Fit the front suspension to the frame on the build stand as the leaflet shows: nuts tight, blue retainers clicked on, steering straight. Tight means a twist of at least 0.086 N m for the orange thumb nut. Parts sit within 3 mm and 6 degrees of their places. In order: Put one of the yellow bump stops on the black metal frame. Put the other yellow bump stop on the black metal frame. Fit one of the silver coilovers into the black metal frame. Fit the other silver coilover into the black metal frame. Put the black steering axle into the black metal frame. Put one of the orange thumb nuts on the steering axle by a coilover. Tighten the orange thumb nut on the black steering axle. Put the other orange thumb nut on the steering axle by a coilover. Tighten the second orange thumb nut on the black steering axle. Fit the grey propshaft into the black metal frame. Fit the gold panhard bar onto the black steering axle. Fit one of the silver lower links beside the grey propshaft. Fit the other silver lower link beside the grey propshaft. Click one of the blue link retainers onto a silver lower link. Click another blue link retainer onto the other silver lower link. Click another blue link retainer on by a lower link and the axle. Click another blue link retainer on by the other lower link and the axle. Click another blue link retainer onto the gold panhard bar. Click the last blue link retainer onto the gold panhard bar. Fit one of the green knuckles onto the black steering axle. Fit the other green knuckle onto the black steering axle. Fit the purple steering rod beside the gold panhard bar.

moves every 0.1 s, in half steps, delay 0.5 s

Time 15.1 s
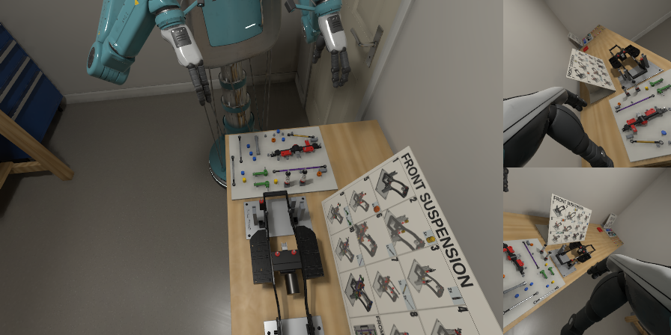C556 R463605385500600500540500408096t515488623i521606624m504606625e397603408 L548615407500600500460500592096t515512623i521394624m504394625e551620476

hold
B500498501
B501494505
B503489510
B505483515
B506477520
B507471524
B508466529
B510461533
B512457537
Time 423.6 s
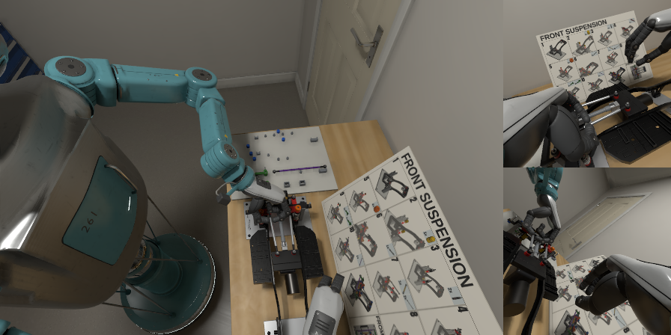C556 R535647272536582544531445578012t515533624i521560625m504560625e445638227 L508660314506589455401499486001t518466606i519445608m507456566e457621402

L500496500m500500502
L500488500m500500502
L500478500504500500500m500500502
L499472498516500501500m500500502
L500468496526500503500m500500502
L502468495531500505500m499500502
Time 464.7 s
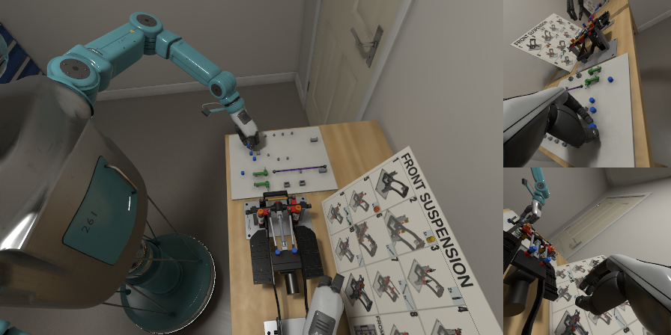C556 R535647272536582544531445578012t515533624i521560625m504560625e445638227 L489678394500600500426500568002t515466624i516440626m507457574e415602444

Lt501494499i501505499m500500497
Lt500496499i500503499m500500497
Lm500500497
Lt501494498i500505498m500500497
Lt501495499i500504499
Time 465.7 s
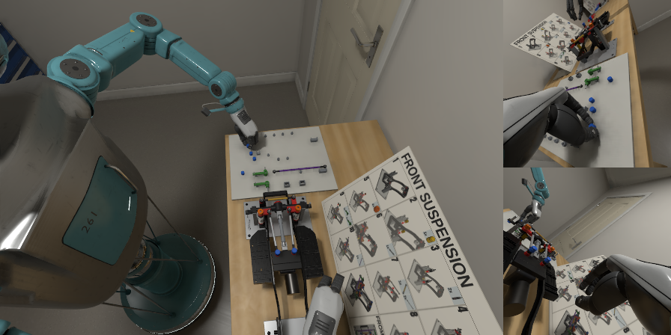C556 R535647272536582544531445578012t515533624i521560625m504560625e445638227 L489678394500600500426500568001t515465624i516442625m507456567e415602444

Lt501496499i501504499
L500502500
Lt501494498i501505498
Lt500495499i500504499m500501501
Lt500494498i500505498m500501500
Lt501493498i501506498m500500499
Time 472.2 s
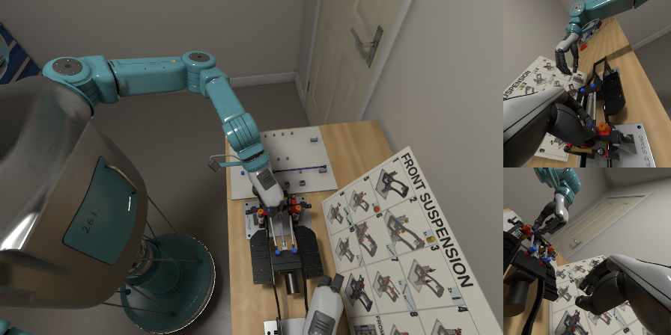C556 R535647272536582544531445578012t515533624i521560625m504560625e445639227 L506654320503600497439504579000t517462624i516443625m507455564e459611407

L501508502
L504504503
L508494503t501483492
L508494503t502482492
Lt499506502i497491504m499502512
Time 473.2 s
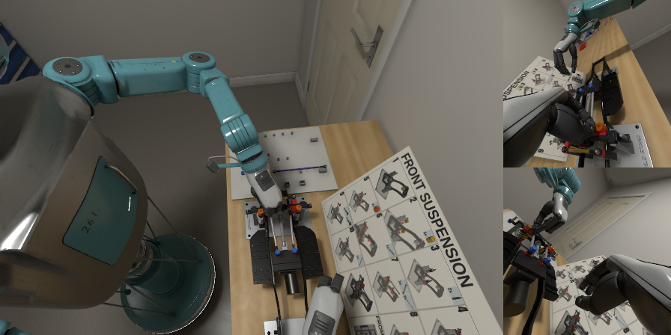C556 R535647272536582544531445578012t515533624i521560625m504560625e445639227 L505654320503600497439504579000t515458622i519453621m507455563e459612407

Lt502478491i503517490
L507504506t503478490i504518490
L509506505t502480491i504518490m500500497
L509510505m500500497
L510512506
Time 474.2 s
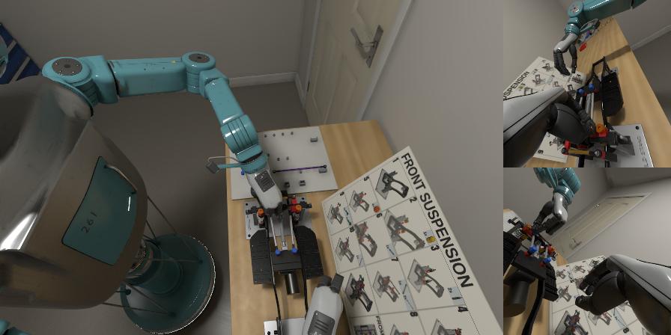C556 R535647271536582544531445578012t515533624i521560625m504560625e445639227 L505654320503600497440504580000t516458623i517453623m506456569e459612407

L508504507i502516491m500500497
L510498506m500500497
L510494506
L509494505m501500497
Lm501500497
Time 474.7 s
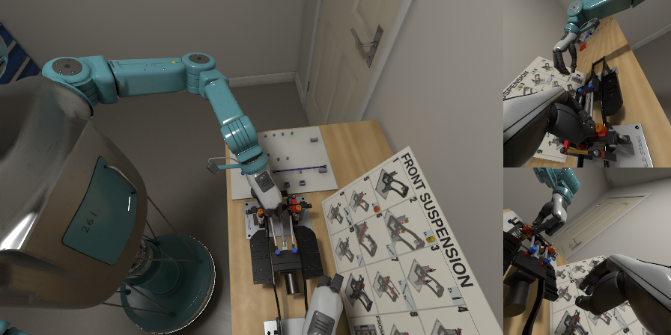C556 R535647272536582544531445578012t515533624i521560625m504560625e445639227 L505655320503600497440504580000t516458623i518453623m506457570e459612407

Li502516491
L511498504t504478490m500499498
Lm500499498
hold
L502502499500500500500m500499499
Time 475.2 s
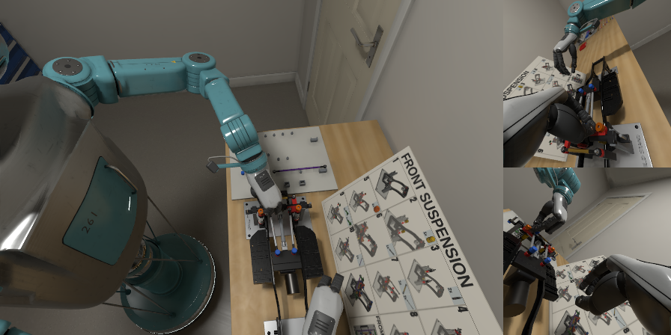C556 R535647272536582544531445578012t515533624i521560625m504560625e445639227 L505654320502600497439504579000t514458623i519454622m506456566e459612407

hold
hold
hold
L500500500
hold
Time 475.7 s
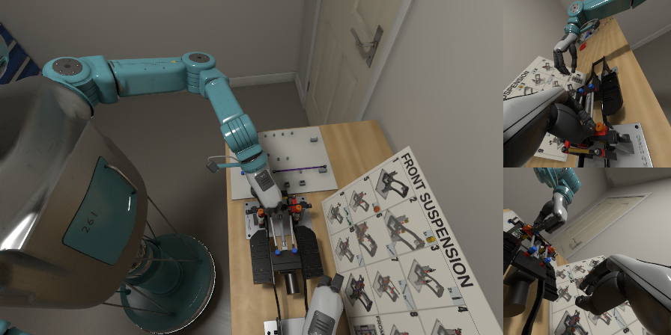C556 R535647272536582544531445578012t515533624i521560625m504560625e445639227 L505654320503600497439504579000t513459623i519455622m507455563e459612407

hold
hold
L500500500
hold
hold
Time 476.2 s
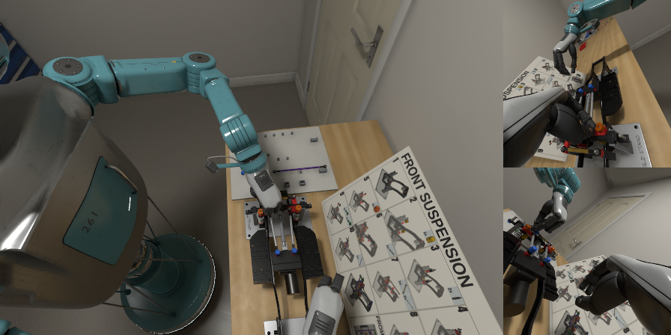C556 R535647272536582544531445578012t515533624i521560625m504560625e445639227 L504654320502600497439504579000t511459623i518455622m507455563e459612407

hold
Lt507481492i502511494m500501502
Lt505493498i499500500m500501505
Lt504503501i499491503m500500506
Lt504509501i498485503m500500506
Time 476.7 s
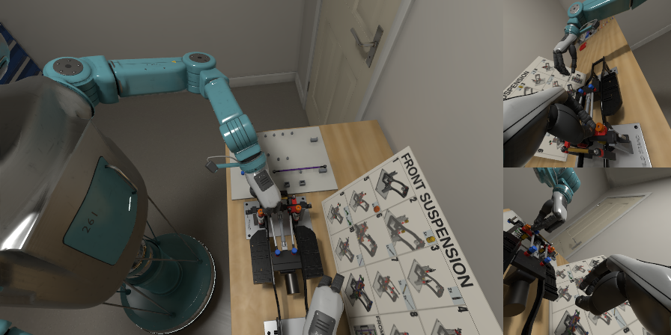C556 R535647272536582544531445578012t515533624i521560625m504560625e445639227 L504654320503600497439504579000t511459623i518455622m507455563e459612407

Lt502510501i498484502m499500506
Lt502511501i497485502m499501505
Lt502509501
Lt503506501i499494501
Lt501501500i499495501m500500501
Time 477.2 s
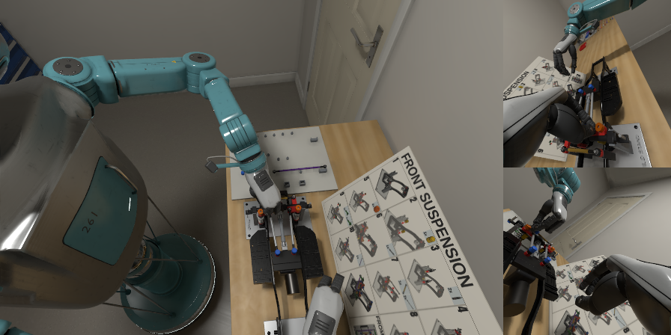C556 R535647272536582544531445578012t515533624i521560625m504560625e445639227 L504654320503600497439504579000t513459623i517452623m507456568e459612407

Lt500498500
Lt499496500
L507496501i499497501
L515490504
L517486503i500500501
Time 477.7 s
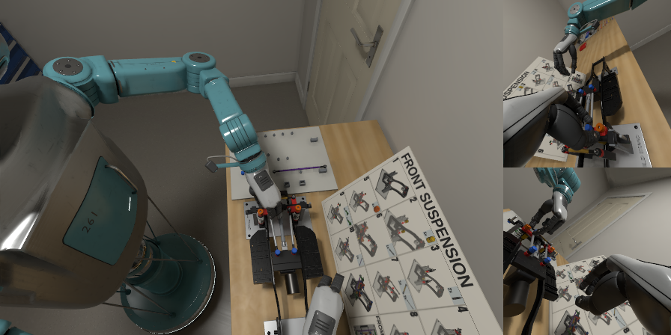C556 R535647272536582544531445578012t515533624i521560625m504560625e445639227 L504654320503600497439504579011t516472625i515437625m506456574e459612407

L510486502499500498500i500503500
L504486500
L504488500i500503499
L503492501
hold
L500498500
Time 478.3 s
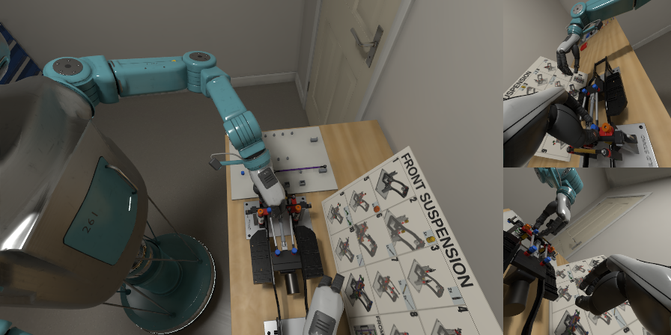C556 R535647272536582544531445578012t515533624i521560625m504560625e445639227 L507652321503600497439504579009t515469625i515434626m506456574e460611407

hold
hold
Lt500495500i501505500
hold
Lt500494500i501506500
Lt500494500i500506500
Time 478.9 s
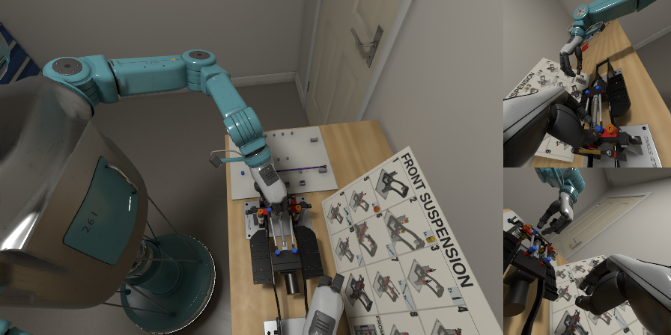C556 R535647272536582544531445578012t515533624i521560625m504560625e445639227 L507650321503600497439504579007t515469625i515438626m506456574e460610407

Lt500495500i500506500
Lt500495500i501506500
Lt500496499i501505499
Lt501491497i502509497m500500498
Lt501487495i502513495m500500497
Lt501486495i502515494m500500497
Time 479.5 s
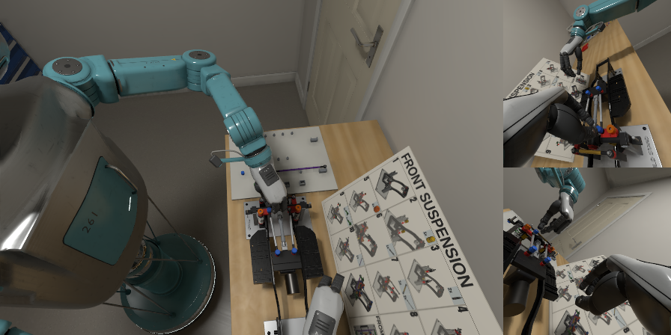C556 R535647272536582544531445578012t515533624i521560625m504560625e445639227 L507650321503600497439504579000t515463625i516444626m506456574e460610407

Lm500500497
Lm500500497
L497502499501500502500m500500497
L492502497m500500497
L492502497m500500497
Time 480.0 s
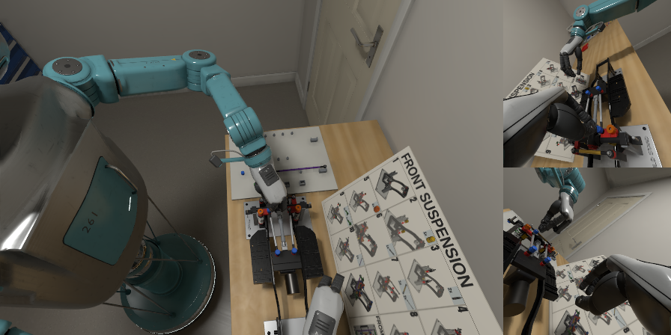C556 R535647272536582544531445578012t515533624i521560625m504560625e445639227 L507650321503600497439504579000t515458624i517449625m506456572e460610407

L495506498m500500497
L498508501m500500497
L500508500m500500497
L500506500
Lm500499498
L500500500
hold
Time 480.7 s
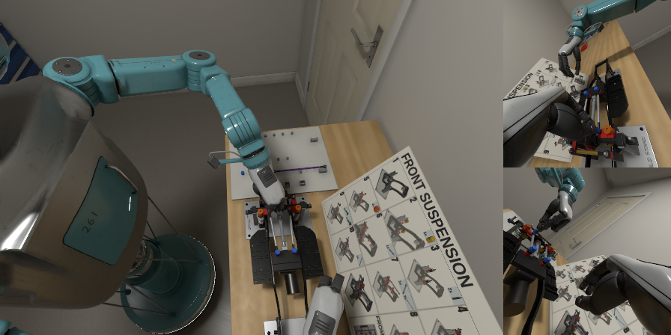C556 R535647272536582544531445578012t515533624i521560625m504560625e445639227 L506650320503600497439504579000t515458624i517449625m506456566e460610406

hold
hold
hold
hold
L500502500
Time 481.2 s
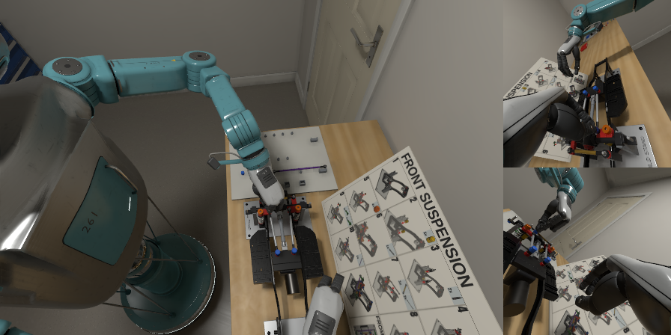C556 R535647272536582544531445578012t515533624i521560625m504560625e445639227 L506651320503600497439504579000t514458624i517449625m506455563e460611406

L500506500
L500510500
L502512499
L502514499
hold
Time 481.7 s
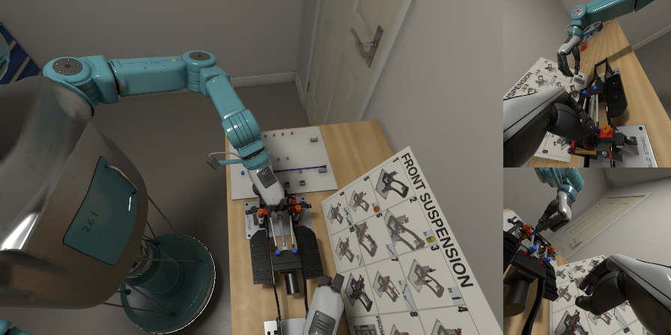C556 R535647272536582544531445578012t515533624i521560625m504560625e445639227 L506651320503600497439504579000t514458624i517449625m506455563e460611406

L501514502
hold
hold
hold
L501516502
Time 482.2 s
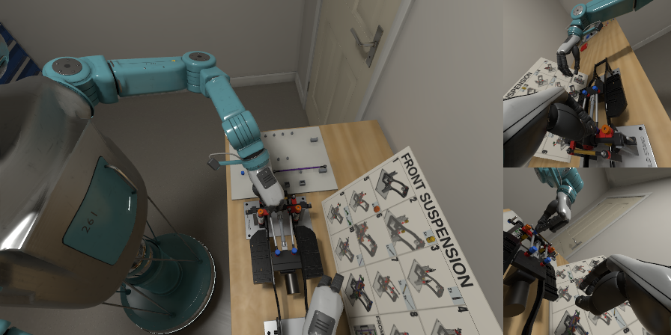C556 R535647272536582544531445578012t515533624i521560625m504560625e445639227 L506652320503600497439504579000t515458624i517449625m506455563e460611406

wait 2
L500490504501502502500
L498480514501506502500
L495478540500518500500
L486484569500530500500
L480494589501536502500
L478504599501538502500
L478510603501538502500
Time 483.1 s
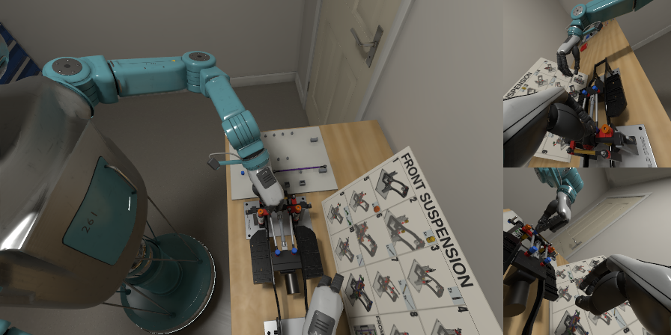C556 R535647272536582544531445578012t515533624i521560625m504560625e445639227 L506651321502600498440503580000t514458624i517449626m506455563e460611407

L478514603501536502500
L476520604503536501500
L478522603503536501500
L478526603503536501500e465494530
L478530599504536503500e471494523
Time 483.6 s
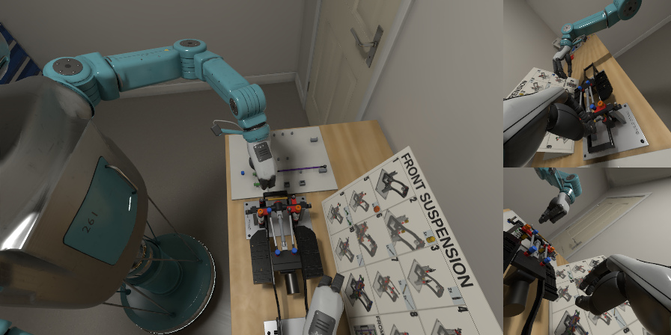C556 R535647272536582544531445578012t515533624i521560625m504560625e445639227 L502648339501600498462503592000t514458624i517449626m506455563e452608420

L479532592503536501500e478500515
L483536581501534502500e485504509
L487540561501526502500
L491542542503518501500
L494538520503510501500
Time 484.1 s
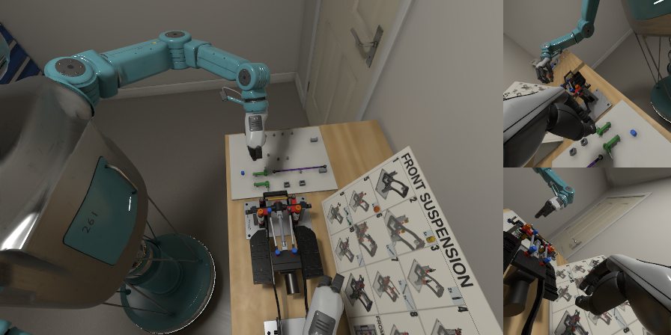C556 R535647272536582544531445578012t515533624i521560625m504560625e445639227 L496653366501600499494501600000t514458624i517449626m506455563e439608431

L498528505502504499500
L500516500
hold
hold
hold
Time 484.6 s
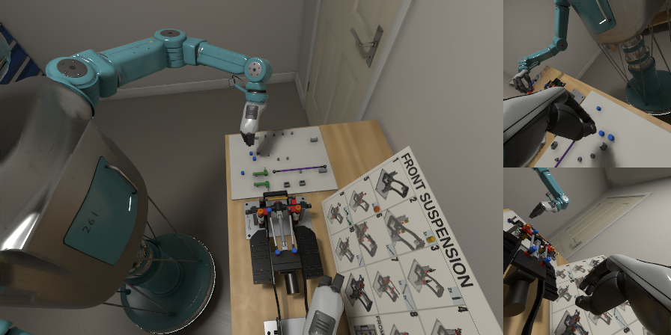C556 R535647272536582544531445578012t515533624i521560625m504560625e445639227 L492663385499600499519501598000t514458624i517449626m506455563e435609433

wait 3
L500520500t502489496i502511496m500500501
L502540499t501499498i500502498m500501505
L502548499t501509500i499491500m500502508
L499540498t501513500i498484501m500500506
L497530499i498488501m500500503
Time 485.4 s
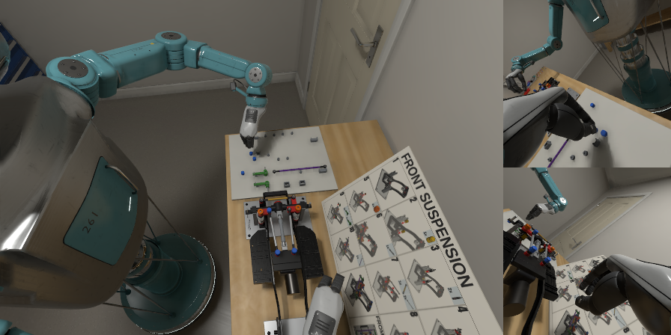C556 R535647272536582544531445578012t515533624i521560625m504560625e445639227 L492667386500600500521500598000t514458624i517449626m506455563e436610433

L500520500i499493500m500500502
Lm500500502
L500504500m500500502
Lm500500502
Lm500500502
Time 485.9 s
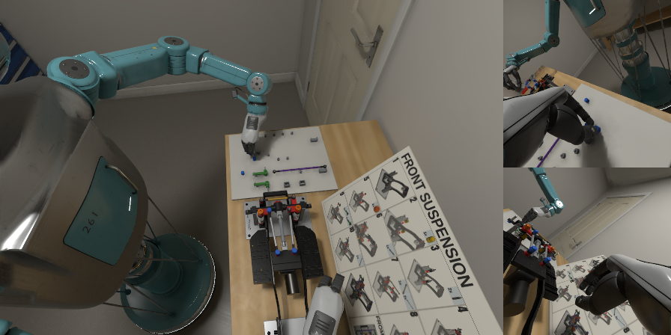C556 R535647272536582544531445578012t515533624i521560625m504560625e445639227 L492675385500600500521500598000t515464624i516442625m506456570e436614431

hold
Lt500496500i501504500m500500501
hold
Lt500496500i501505500
Lt499496500i500505500
Li500505500
Lt499496500i500506500
